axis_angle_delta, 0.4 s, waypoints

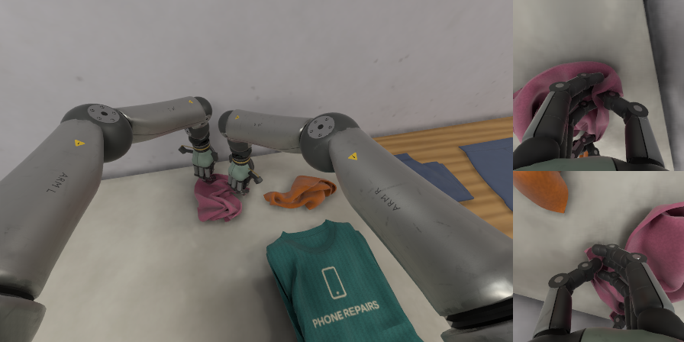R 620 51 29, -1 1 -100, -73 69 2, 0, tips 0 -4 141, 23 0 142, 0 14 146, -23 4 143. L 682 189 29, -1 0 -100, 95 -32 -1, 1, tips 0 5 142, 23 -2 143, 0 -14 147, -23 -3 144. Base. Head 0 48. Camera 137 1 664, 67 0 -75, 0 -100 0

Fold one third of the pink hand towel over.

right position: -1.0 -0.1 3.3; rotation: -0.06 -0.03 1.00 3.8; gripper: 0.0; thumb: 0.0 1.5 -0.8; index: 0.0 -0.2 0.0; middle: 0.0 -1.6 -0.6; ring: 0.0 -0.5 -0.2
left position: -1.1 0.1 3.3; rotation: -0.09 0.02 -1.00 1.2; gripper: 0.0; thumb: 0.0 -1.7 -1.0; index: 0.0 0.4 -0.2; middle: 0.0 1.6 -0.6; ring: 0.0 0.5 -0.2
base: 0.0 0.0 0.0
